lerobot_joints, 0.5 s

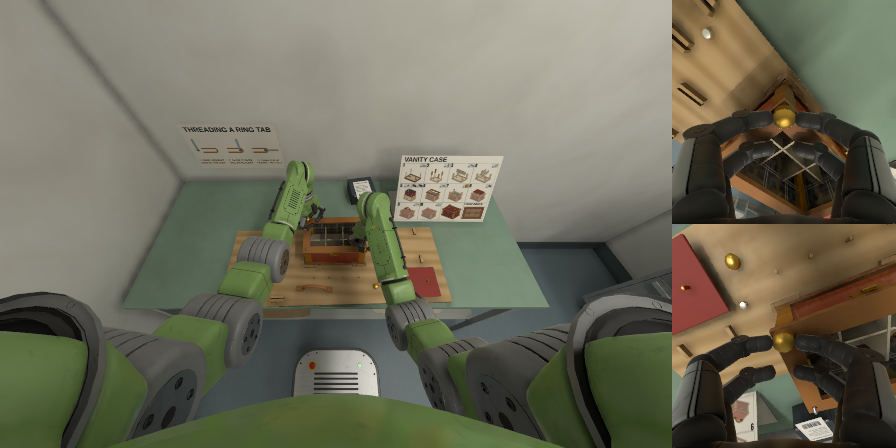R joints -13 6 20 83 130 132 72, 512 -110 133, 7 -2 -100, 31 95 0, 20, tips 19 -18 130, 18 18 131, -18 17 131, -18 -17 131. L joints -9 30 23 38 145 114 -70, 612 101 132, -4 -5 -100, 75 -66 0, 20, tips 18 18 131, 18 -18 131, -18 -17 131, -18 17 131. Torso joints 843. Base. Head 0 56. Camera 105 0 877, 56 0 -83, 0 -100 0
{"right_j1.pos": -12.7, "right_j2.pos": 5.7, "right_j3.pos": 19.8, "right_j4.pos": 82.5, "right_j5.pos": 129.9, "right_j6.pos": 131.6, "right_j7.pos": 72.4, "right_grip.pos": 16, "right_thumb_x.pos": 18.7, "right_thumb_y.pos": -18.1, "right_thumb_z.pos": 130.5, "right_index_x.pos": 18.4, "right_index_y.pos": 18.3, "right_index_z.pos": 130.9, "right_middle_x.pos": -18.4, "right_middle_y.pos": 17.1, "right_middle_z.pos": 130.7, "right_ring_x.pos": -18.4, "right_ring_y.pos": -17.4, "right_ring_z.pos": 130.6, "left_j1.pos": -8.9, "left_j2.pos": 30.3, "left_j3.pos": 23.2, "left_j4.pos": 38.0, "left_j5.pos": 145.2, "left_j6.pos": 114.5, "left_j7.pos": -70.5, "left_grip.pos": 16, "left_thumb_x.pos": 18.0, "left_thumb_y.pos": 18.0, "left_thumb_z.pos": 130.8, "left_index_x.pos": 18.4, "left_index_y.pos": -18.2, "left_index_z.pos": 130.7, "left_middle_x.pos": -18.4, "left_middle_y.pos": -17.2, "left_middle_z.pos": 130.5, "left_ring_x.pos": -18.4, "left_ring_y.pos": 17.2, "left_ring_z.pos": 130.5, "t1.pos": 842.6, "forward.pos": 0.0, "left.pos": 0.0, "turn_left.pos": 0.0, "pan.pos": 0.0, "tilt.pos": 56.0}

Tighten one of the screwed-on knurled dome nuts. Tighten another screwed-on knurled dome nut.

{"right_j1.pos": -12.7, "right_j2.pos": 6.5, "right_j3.pos": 16.8, "right_j4.pos": 85.2, "right_j5.pos": 125.2, "right_j6.pos": 135.6, "right_j7.pos": 110.3, "right_grip.pos": 2, "right_thumb_x.pos": 18.7, "right_thumb_y.pos": -13.1, "right_thumb_z.pos": 127.4, "right_index_x.pos": 18.4, "right_index_y.pos": 7.8, "right_index_z.pos": 125.9, "right_middle_x.pos": -18.4, "right_middle_y.pos": 6.9, "right_middle_z.pos": 125.5, "right_ring_x.pos": -18.4, "right_ring_y.pos": -7.2, "right_ring_z.pos": 125.3, "left_j1.pos": -8.8, "left_j2.pos": 28.4, "left_j3.pos": 28.3, "left_j4.pos": 33.5, "left_j5.pos": 142.8, "left_j6.pos": 114.8, "left_j7.pos": -112.2, "left_grip.pos": 2, "left_thumb_x.pos": 18.0, "left_thumb_y.pos": 13.1, "left_thumb_z.pos": 127.6, "left_index_x.pos": 18.4, "left_index_y.pos": -7.7, "left_index_z.pos": 125.6, "left_middle_x.pos": -18.4, "left_middle_y.pos": -7.1, "left_middle_z.pos": 125.2, "left_ring_x.pos": -18.4, "left_ring_y.pos": 7.1, "left_ring_z.pos": 125.2, "t1.pos": 842.5, "forward.pos": -0.1, "left.pos": -0.1, "turn_left.pos": 0.0, "pan.pos": 0.2, "tilt.pos": 56.0}
